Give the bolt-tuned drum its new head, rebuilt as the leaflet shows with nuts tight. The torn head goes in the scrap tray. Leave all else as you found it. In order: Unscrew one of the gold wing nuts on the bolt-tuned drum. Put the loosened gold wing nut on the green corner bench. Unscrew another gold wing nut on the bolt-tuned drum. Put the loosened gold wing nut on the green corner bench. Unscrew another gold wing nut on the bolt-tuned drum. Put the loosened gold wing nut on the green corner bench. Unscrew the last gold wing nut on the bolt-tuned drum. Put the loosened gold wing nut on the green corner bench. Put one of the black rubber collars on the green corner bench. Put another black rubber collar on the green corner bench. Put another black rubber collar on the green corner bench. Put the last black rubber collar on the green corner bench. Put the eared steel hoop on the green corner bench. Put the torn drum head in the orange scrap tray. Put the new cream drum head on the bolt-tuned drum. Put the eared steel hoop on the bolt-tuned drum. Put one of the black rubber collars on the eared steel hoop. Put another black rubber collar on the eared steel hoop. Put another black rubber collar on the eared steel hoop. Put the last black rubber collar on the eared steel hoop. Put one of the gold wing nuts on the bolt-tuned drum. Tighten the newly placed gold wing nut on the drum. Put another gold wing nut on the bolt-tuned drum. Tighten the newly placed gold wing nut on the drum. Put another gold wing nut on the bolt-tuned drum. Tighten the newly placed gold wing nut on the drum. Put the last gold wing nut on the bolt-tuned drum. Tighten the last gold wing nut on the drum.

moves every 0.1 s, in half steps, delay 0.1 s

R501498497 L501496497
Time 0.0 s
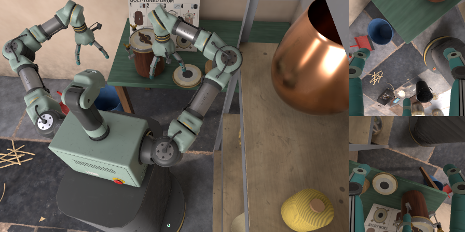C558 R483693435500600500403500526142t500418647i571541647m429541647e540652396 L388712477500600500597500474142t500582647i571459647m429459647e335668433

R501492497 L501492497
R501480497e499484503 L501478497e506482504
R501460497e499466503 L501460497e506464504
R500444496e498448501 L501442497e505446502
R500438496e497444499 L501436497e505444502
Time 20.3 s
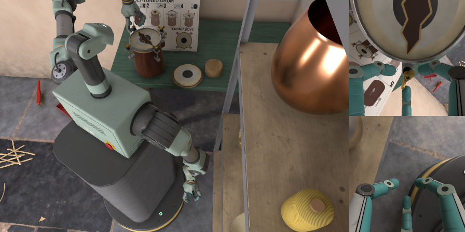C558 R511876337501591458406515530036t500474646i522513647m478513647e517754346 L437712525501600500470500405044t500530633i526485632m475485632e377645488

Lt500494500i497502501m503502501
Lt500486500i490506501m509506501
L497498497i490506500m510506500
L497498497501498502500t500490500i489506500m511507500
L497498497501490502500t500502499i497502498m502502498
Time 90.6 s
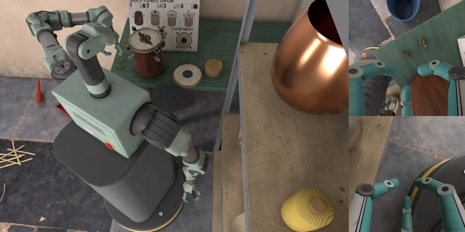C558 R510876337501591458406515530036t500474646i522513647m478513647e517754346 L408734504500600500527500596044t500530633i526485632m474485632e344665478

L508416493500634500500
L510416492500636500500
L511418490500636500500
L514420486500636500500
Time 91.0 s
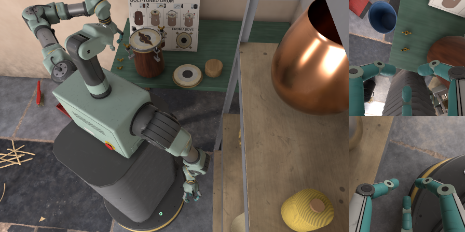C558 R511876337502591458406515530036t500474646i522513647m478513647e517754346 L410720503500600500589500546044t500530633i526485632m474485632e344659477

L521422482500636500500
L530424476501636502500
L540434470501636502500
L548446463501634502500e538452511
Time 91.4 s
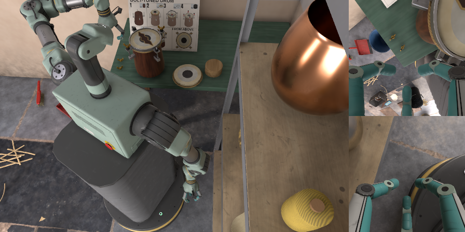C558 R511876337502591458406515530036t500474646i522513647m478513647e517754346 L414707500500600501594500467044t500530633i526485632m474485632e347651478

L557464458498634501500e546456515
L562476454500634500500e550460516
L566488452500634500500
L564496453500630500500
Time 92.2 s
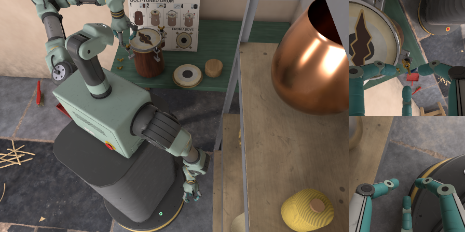C558 R511876337501591458406515530036t500474646i522513647m478513647e517754346 L432704488499600500488500401044t500530633i526485632m474485632e362643483

L501500497
hold
hold
L499512496t500495500i496502500m503502500
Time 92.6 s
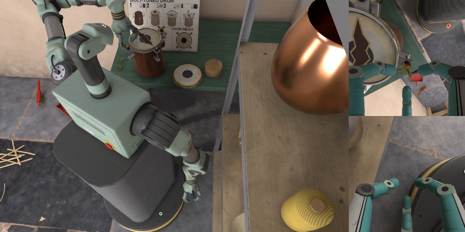C558 R511876337501591458406515530036t500474646i522513647m478513647e517754346 L432705488500600500486500401044t500530633i526485632m474485632e362643483

L500528496t500487500i490505500m510506500
L500538496i490505500m510506500
L501536497t500490500i490506500m510506500
L501522502t500502499i499501499m502501499
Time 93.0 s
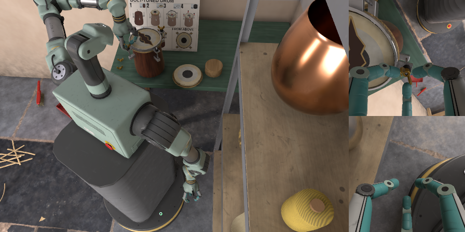C558 R511876337501591458406515530036t500474646i522513647m478513647e517754346 L432710487500600500486500401021t500517633i517490633m483491633e362646484

L500510504t500500498i496503497m504502497
Lt500497495i492505493m508505493
L500496500500492500500t500490494i486508491m513508491
L499496498500454500500i489506493m511506493
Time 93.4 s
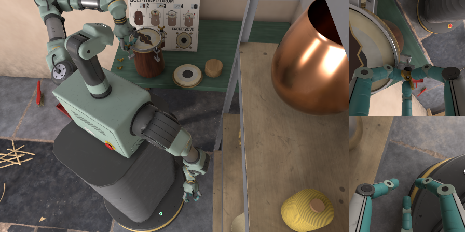C558 R511876337501591458406515530036t500474646i522513647m478513647e517754346 L432712488500600500487500401011t500516630i511494628m490494628e362647484

L497496497500410500500t500492497i491505495m507505496
L497498497500376500500
L497498497500364500500t500492496i490504494m506507496
L496498495500362500500i489503494m505509495
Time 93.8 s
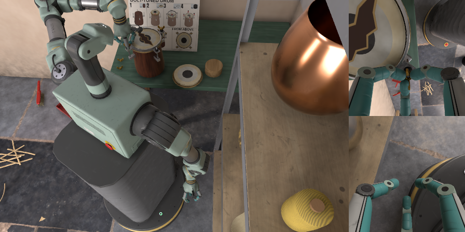C558 R511876337501591458406515530036t500474646i522513647m478513647e517754346 L432712488500600500547500412010t500515631i511497629m494489628e362649484

L496498495501362502500i490502494m502512496e501512504
L495500493501360502500i490501494m500515496
L497500492501360502500
L497500491500360500500
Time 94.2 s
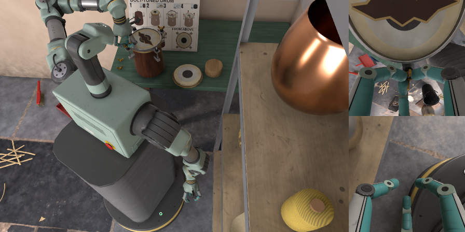C558 R511876337501591458406515530036t500474646i522513647m478513647e517754346 L432712488500600500597500475009t500516631i509496629m495490628e361651485

L498500490500362500500t500491494m499514495
L500500489500362500500e506514504
L501500491501362502500i492501495m499515495e506508504
L503500490499362503500
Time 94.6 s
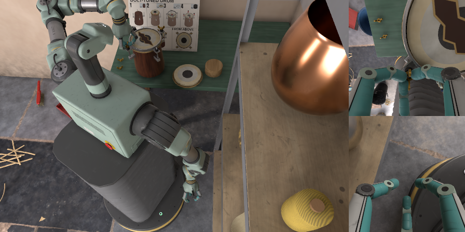C558 R511876337502591458406515530036t500474646i522513647m478513647e517754346 L431711487500600500583500555009t500516631i509496629m494490628e361654485

L505500492498362501500
L506500493500362500500i494501496m500516495
L507500495500364500500
L507500495500364500500
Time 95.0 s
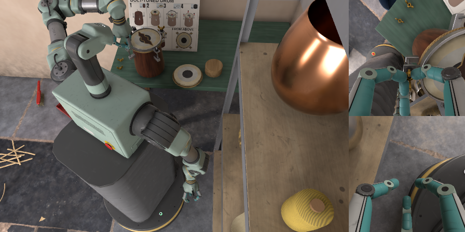C558 R511876337502591458406515530036t500474646i522513647m478513647e517754346 L431711487500600500515500599009t500516631i508496629m493491629e362657486

L508500497500364500500
L506500500500362500500
L507500502500362500500
L506500504500362500500
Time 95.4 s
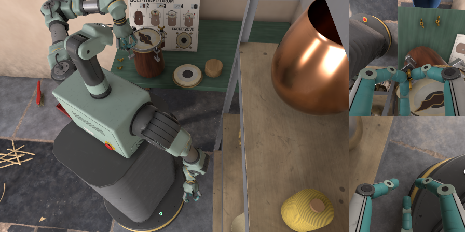C558 R511876337501591458406515530036t500474646i522513647m478513647e517754346 L432711486500600500437500578009t500516631i508495629m493491629e363660487

L504500505500362500500
L502500506500362500500
L500500506500370500500t500489493i495501497
L500500504500408500500
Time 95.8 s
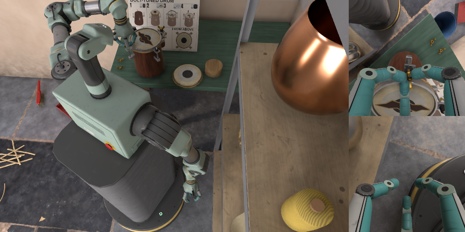C558 R511876337501591458406515530036t500474646i522513647m478513647e517754346 L433711487500600500400500507009t500516631i508495629m493491629e364665488

L499500503500452500500e503502501
hold
hold
hold
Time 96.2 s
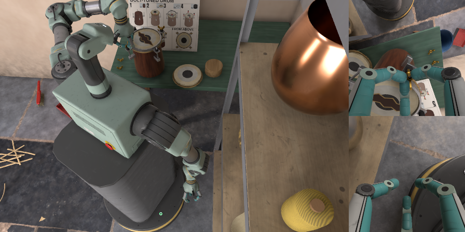C558 R511876337501591458406515530036t500474646i522513647m478513647e516754346 L433711487500600500401500486009t500516631i508495629m493491629e364665488

L494500502500504500500t500492495i497501498m503510496
L494500502500506500500t500497498i499500499m501504499
L492500503500508500500t500501500i501500500m499500500
L490500502500518500500t500503500i502499500m498499500
L490500502500556500500t500504500i503499500m496499500
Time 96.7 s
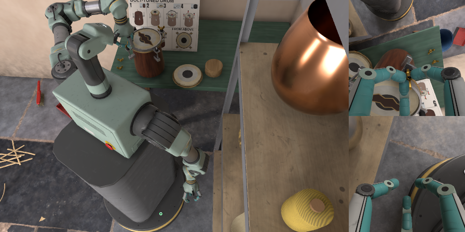C558 R511876337501591458406515530036t500474646i522513647m478513647e516754346 L433711487500600500401500489010t500516631i509494629m493490629e364664487

L494500500500598500500t500505501i503499500m495499501
L496500500500630500500t500511501i514493502m484494503
L497498499500640500500t500510501i518492502m484496503
L497498497500644500500i519492502
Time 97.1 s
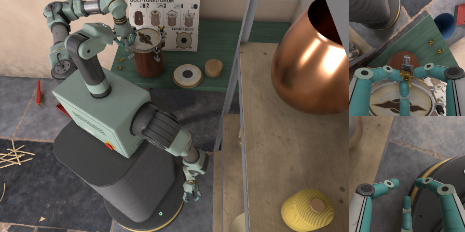C558 R511876337501591458406515530036t500474646i522513647m478513647e516754346 L432712488500600500410500544028t500525632i516488630m484486631e363662487

L499496496499644498500i515495501
L499498496500642500500i503499501
L501496497500642500500i497501501m499500501
L501498497500642500500i494502501
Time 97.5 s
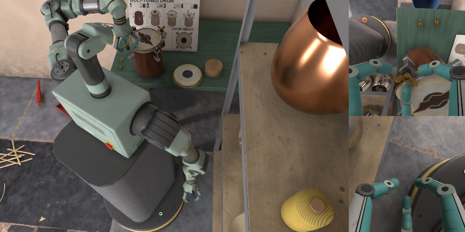C558 R511876337502591458406515530036t500474646i522513647m478513647e516754346 L432712488500600500475500597047t500530632i531483632m475485632e362658486

L502496499500642500500
L499496498500642500500
L499496498502642499500i499501500
L499498496499642498500e500476496
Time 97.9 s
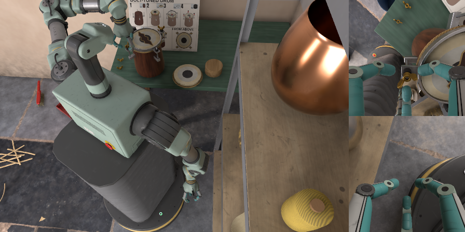C558 R511876337501591458406515530036t500474646i522513647m478513647e516754346 L432712488499600500557501582044t500530632i526484633m474485633e362655486

L501498497499642498500
L501496497500642500500
L501496497500642500500
L499496498500642500500
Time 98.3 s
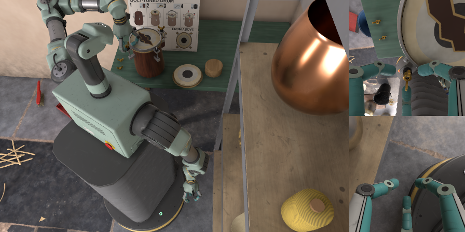C558 R511876337501591458406515530036t500474646i522513647m478513647e516754346 L432712488500600500599500511044t500530632i526485633m474485633e362651485

L499498498500642500500
L499498498500642500500
L499498498500642500500
L499498496500642500500
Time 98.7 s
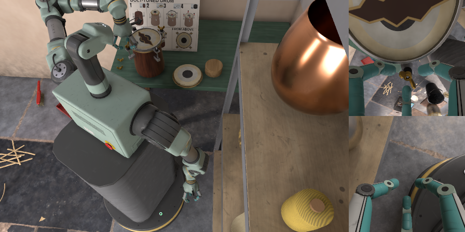C558 R511876337501591458406515530036t500474646i522513647m478513647e516754346 L432712488500600500573500432044t500530632i526485633m474485633e362649485

L501496497500642500500
L501498497500642500500
L501496497500642500500
L499498498500642500500e500482496
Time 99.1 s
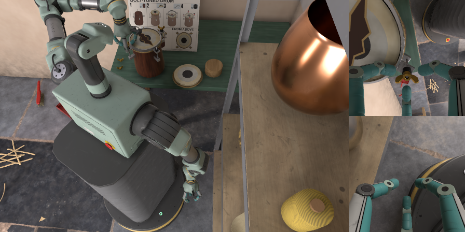C558 R511876337501591458406515530036t500474646i522513647m478513647e516754346 L432712488500600500496500400044t500530632i526485633m474485633e362647484

L499496498500634500500
L499496498500594500500
hold
hold
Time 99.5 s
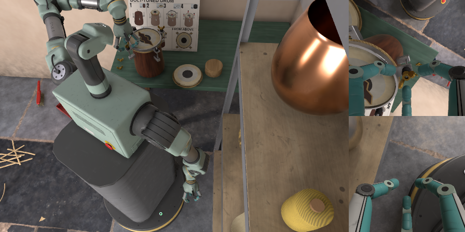C558 R511876337501591458406515530036t500474646i522513647m478513647e517754346 L432711488500600500432500427044t500530632i526485633m474485633e362644484

L499498498500502500500
hold
hold
L499500498500504500500t500495501i496502500m504503500
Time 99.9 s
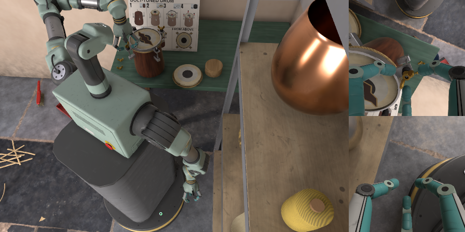C558 R511876337501591458406515530036t500474646i522513647m478513647e517754346 L432712488500600500430500429044t500530632i526485633m474485633e362644484

L499500498500508500500t500487501i490506500m510507500
L499500498500512500500i490506500m511506500
L499498498500504500500t500490500i489506500m511506500
L499498498500460500500t500494499i495503499m505503499
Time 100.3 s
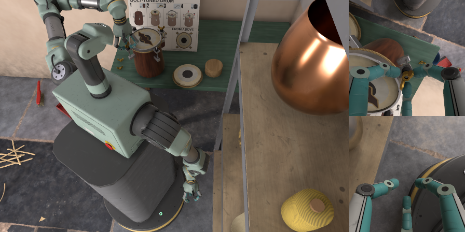C558 R511876337501591458406515530036t500474646i522513647m478513647e517754346 L432712488500600500426500432020t500517633i516491633m485491633e362644484

L499496498500410500500t500499499i495503499m504502499
L499496496500372500500t500498500i499500500
L500496496502358499500t500500498i496502498m503502498
L500498496502356499500t500495496i491505494m508505495
